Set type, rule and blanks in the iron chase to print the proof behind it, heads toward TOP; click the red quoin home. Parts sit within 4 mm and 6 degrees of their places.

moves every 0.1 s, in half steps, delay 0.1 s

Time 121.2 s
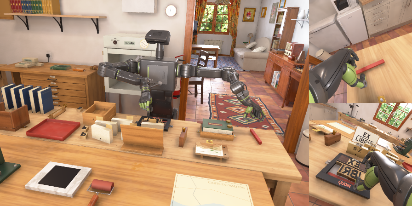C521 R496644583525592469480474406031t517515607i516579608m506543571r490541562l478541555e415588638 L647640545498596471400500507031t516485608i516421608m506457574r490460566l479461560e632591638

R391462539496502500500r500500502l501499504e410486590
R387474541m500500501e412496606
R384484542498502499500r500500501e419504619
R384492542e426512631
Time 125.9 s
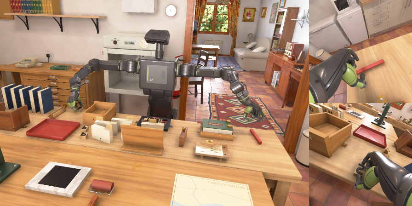C521 R374661621531595490482496402024t516519606i516574608m506543574r490540566l479539560e380600720 L647640545498596471400500507031t516485608i516421608m506457574r490460566l479461560e632590638

Rt500501500i501497499m500500499r500501498l500500499
Rt501504499i501495498m500500497r500500497l500500497
Rt501506499i501494498l501500497
Rt500506498m500500497r500500497
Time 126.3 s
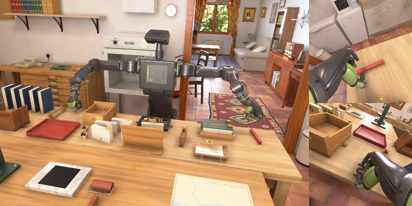C521 R374661621531595490482496402024t516519607i517573607m506543572r490540564l479539558e380600720 L647640545498596471400500507031t516485608i516421608m506457574r490460566l479461560e632590638

Rt500507498i501494498m500500497r500500497l501501497
Rm500500497
Rm500500497r500500497
Rm500500497r500501497l500500498
R502496501
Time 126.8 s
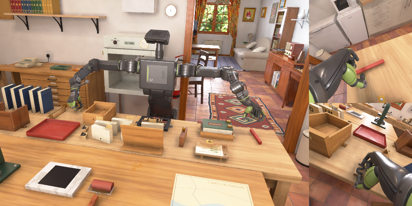C521 R374661621531595490482496402023t516520606i517573607m506543568r490540561l479540555e380600720 L647640545498596471400500507031t516485608i516421608m506457574r490460566l479461560e632590638

R506482501m500500497r500501497l500500498
R512466499
R527452495497502501500
R545438490493502501500m500501498r500501499l500501499
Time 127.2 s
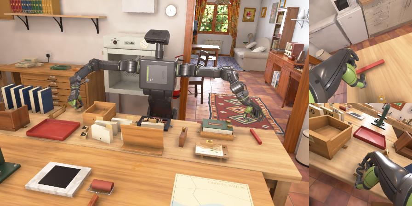C521 R375658620531595490482496402023t516520606i517573607m506543565r490541558l479540552e381600721 L647640545498596471400500507031t516485608i516421608m506457574r490460566l479461560e632590638

R562424487493502501500
R572414484493504501500e504504506
R579412482493504501500m500501499r499501499l500501499e500502496
R585416481494502499500e497494483
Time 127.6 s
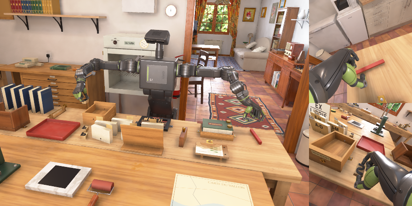C521 R388642616529594484480490403023t516520606i517573607m506544563r490542557l478541551e381600724 L647640545498596471400500507031t516485608i516421608m506457574r490460566l479461560e632590638

R596430475494502499500
R604450472494504499500
R611472471
R617488469496502498500
